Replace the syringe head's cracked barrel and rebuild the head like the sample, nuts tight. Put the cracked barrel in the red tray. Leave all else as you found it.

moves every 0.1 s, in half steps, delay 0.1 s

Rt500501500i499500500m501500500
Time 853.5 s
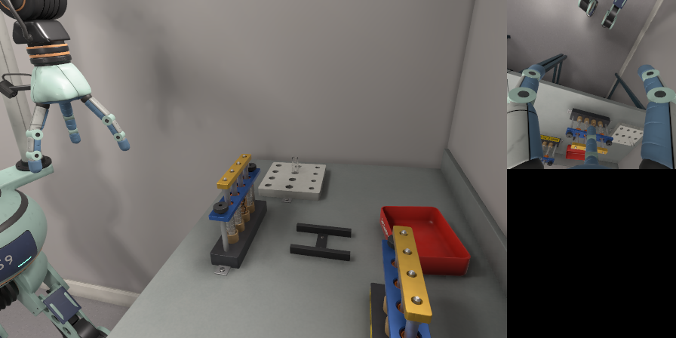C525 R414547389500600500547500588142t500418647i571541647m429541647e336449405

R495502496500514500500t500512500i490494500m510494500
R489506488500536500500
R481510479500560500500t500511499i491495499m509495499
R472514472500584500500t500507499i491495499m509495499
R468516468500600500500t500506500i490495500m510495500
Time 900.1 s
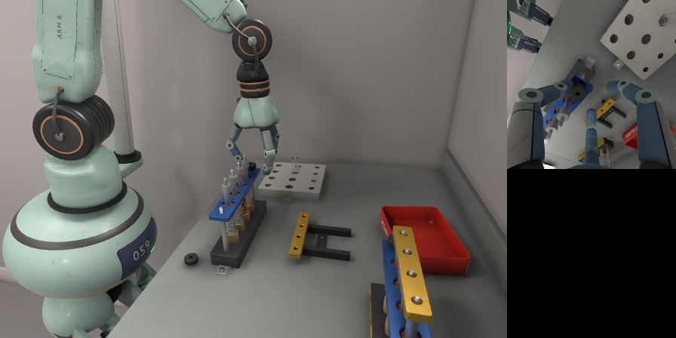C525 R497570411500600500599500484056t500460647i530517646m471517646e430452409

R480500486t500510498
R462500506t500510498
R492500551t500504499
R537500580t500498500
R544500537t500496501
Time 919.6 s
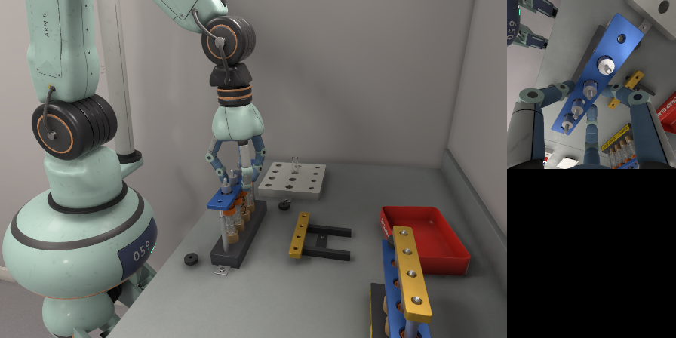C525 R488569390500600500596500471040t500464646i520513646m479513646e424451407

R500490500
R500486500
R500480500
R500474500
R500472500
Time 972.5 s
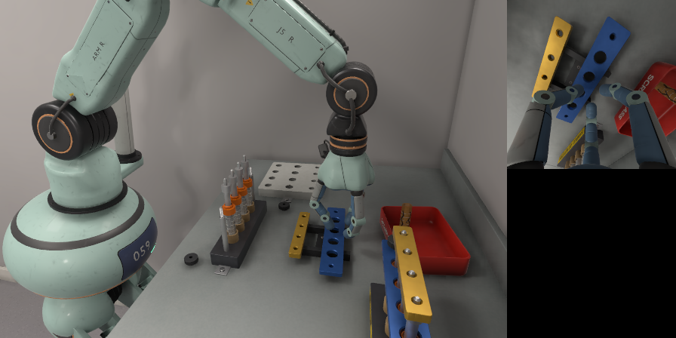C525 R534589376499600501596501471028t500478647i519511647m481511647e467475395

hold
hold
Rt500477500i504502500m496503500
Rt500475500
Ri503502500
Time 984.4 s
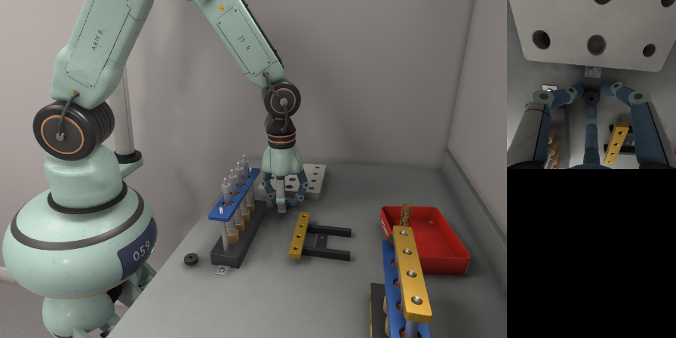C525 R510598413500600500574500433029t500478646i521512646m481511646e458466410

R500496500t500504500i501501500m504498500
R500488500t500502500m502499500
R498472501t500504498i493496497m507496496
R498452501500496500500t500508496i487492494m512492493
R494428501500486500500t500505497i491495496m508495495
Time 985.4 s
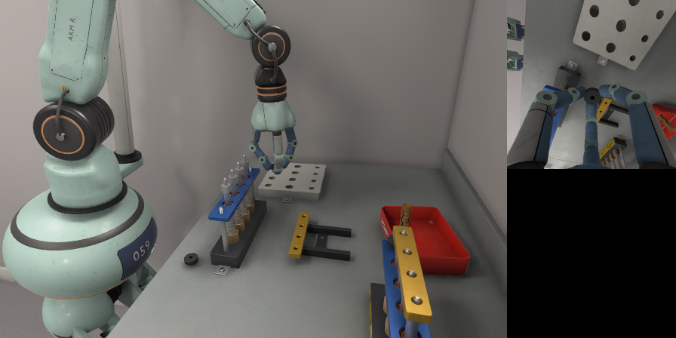C525 R505571414501600500594499466021t500482646i518510646m486508645e437454410

R460460498499404503500i483490491m516490491
R462482494500412500500
R468500489500428500500
R475516485501452502500
R485520486501472502500
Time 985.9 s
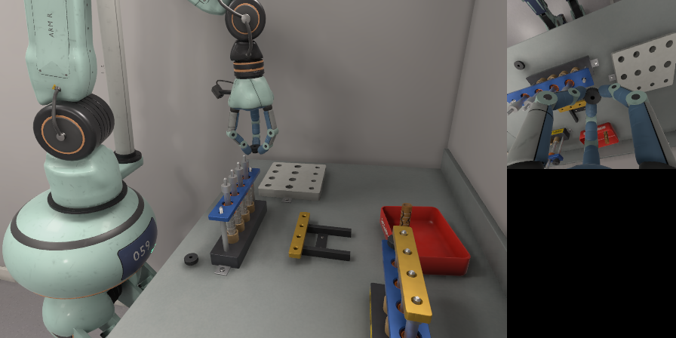C525 R495561413501600500588499547020t500483646i518510646m486508645e422450409

hold
R499502498
hold
hold
R497508499498500501500
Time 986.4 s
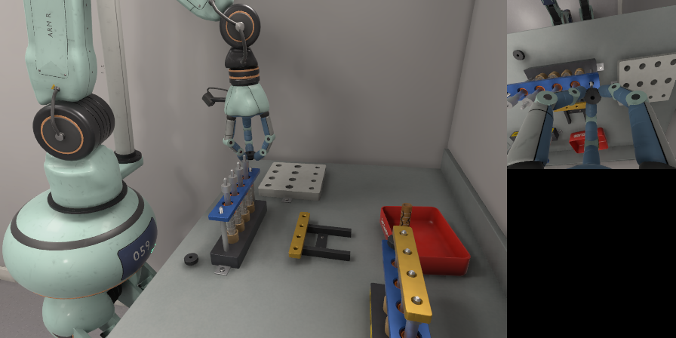C525 R493564411500600501582500557020t500483646i518510646m486508645e422450409

R496516500499500503500
R497518499
R500514500
R500512500
R500510500
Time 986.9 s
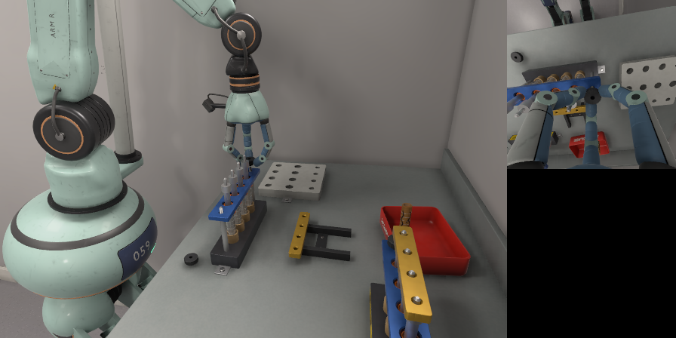C525 R492568411499600500582501557020t500483646i518510646m486508645e425451409

R500508500
R500506500
R500506500
R500508500500504500500
R500506500500522500500
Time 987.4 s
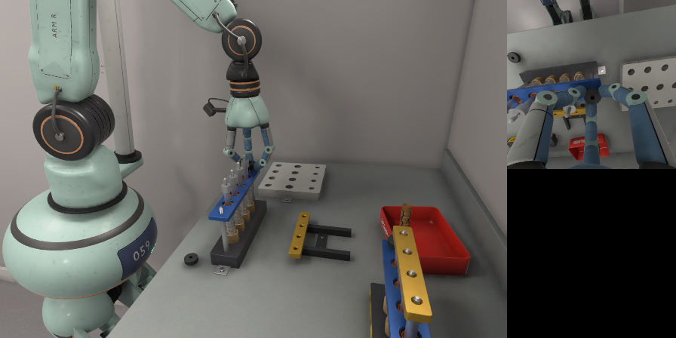C525 R492570411499600500582501557020t500483646i518510646m486508645e426451409

R499502498500542500500
R497502499500562500500
R497502499498574501500i483489491m514489491
R497502499500576500500
R498502501500570500500
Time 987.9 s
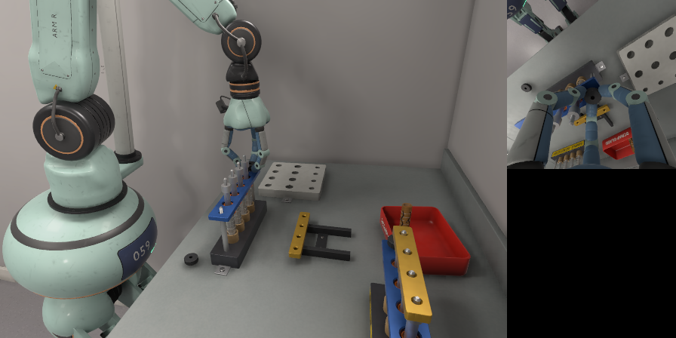C525 R492570411499600500599501510020t500483646i518510646m486508645e427451409

R498502501500542500500
R498502501500514500500
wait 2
Rt500507497i491495496m507494496
Rt500499500i499500500m501500500
Rt500498500i502501500m498501500
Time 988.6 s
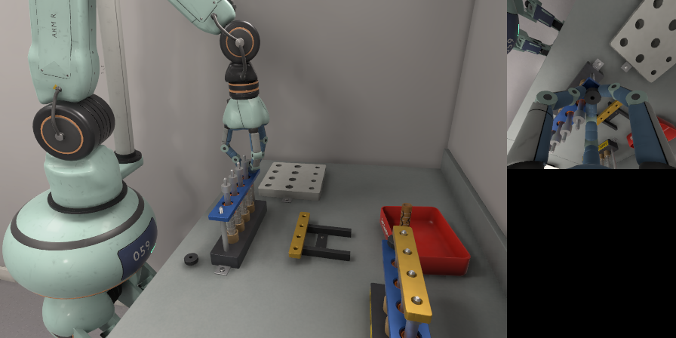C525 R492570411499600501599501485021t500482646i518510646m486508646e426451409

Rt500496500i504502500m497502500
Rt500489500i509505500m489506500
Rt500486500i513508500m484509500
Rt500489501i507505501m488507501
hold
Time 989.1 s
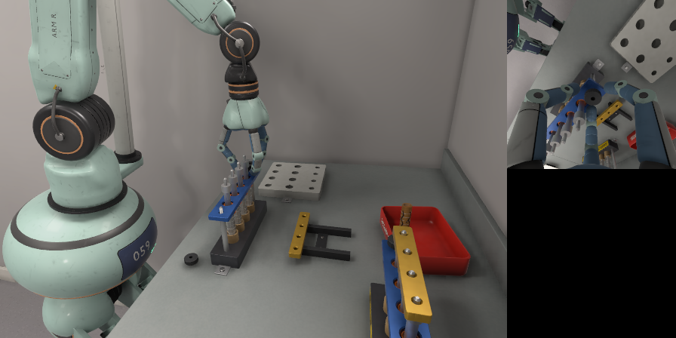C525 R491570411499600501599501485046t500470646i529516646m474515646e426451409

hold
hold
R503498489
R507494473499500498500
R517492474
R534496494
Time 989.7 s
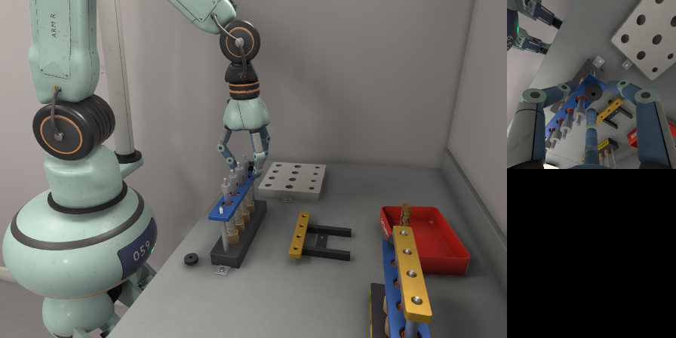C525 R492570408500600501599500485052t500466647i530517647m470517647e426451409

R534502515
R517504525
R509504527499502498500
R514506529t500507499
R511506535t500509498
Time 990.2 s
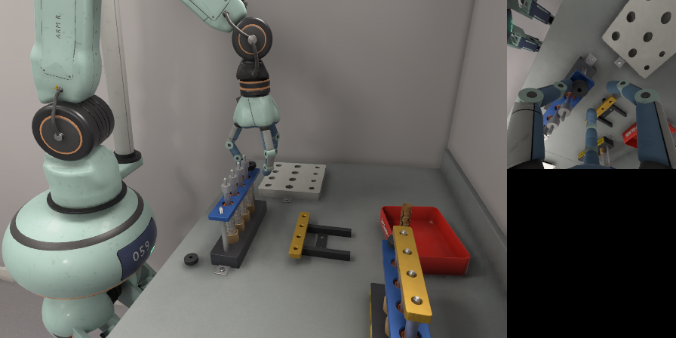C525 R497570411500600500599500485057t500460648i530517647m470517647e431452409

R493502548t500510498
R474500515t500507498
R466500441t500499500
R486500420
R522500462t500497501
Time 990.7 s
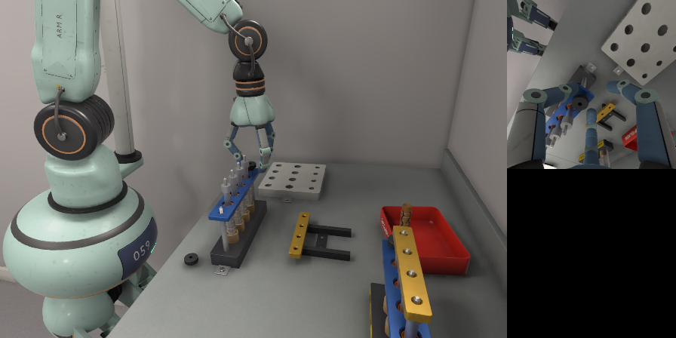C525 R494570412500600500599500484050t500469646i530517647m470517647e428451410

R534502506
R519502528
R512500532
R522500526t500509499
R532500519t500511498
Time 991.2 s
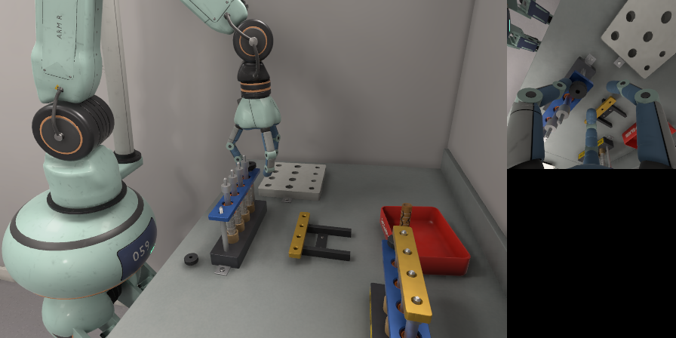C525 R498570411500600500599500484058t500458648i529517647m470517647e431452409

R532500511t500514498
R510500517t500516497
R473498537t500514497
R450498510t500503499
R452500438t500496501
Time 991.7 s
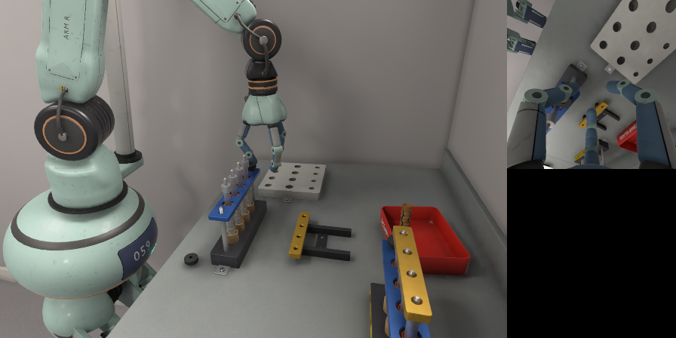C525 R500570418500600500599500484049t500471646i529517647m470517647e433453411

R480502417t500494501
R519500461t500495501
R534500506
R519500528
R514500531
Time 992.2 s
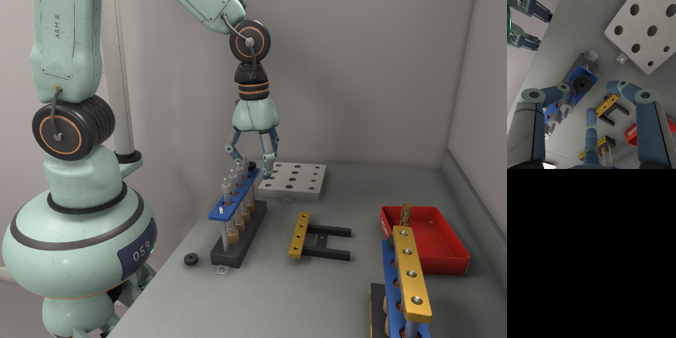C525 R497570408500600500599500484055t500462647i529517647m470517647e431452409

R522502526t500509499
R530500520t500511498
R532500511t500514498
R513500518t500516497
R473500537t500514497
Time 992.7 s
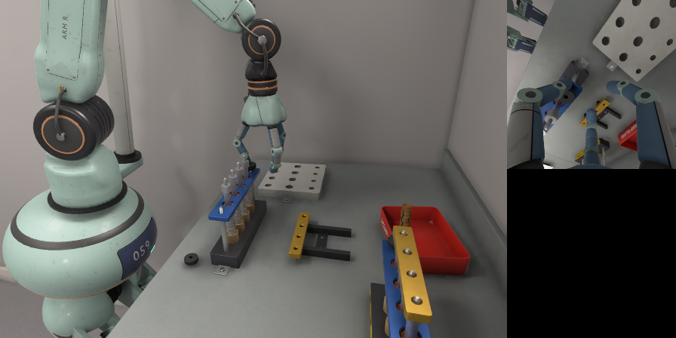C525 R502570414500600500599500484057t500460648i529517647m470517647e434453410

R450500510t500503499
R452500438t500496501
R481500416t500494501
R518500459t500495501
R532500507
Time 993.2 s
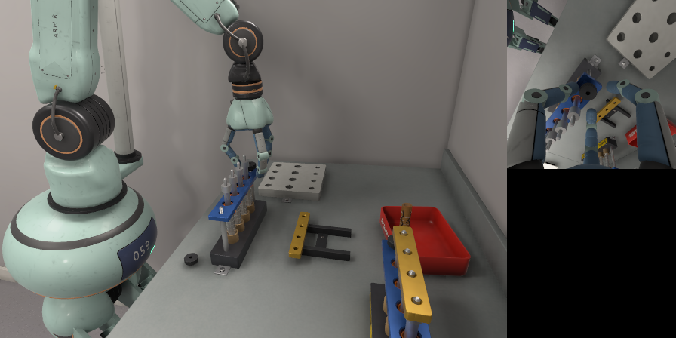C525 R494570408501600500599499484051t500468646i529517647m470517647e428451409

R519500528
R514500531
R523500528t500509499
R530500520t500511498
R532500511t500514498
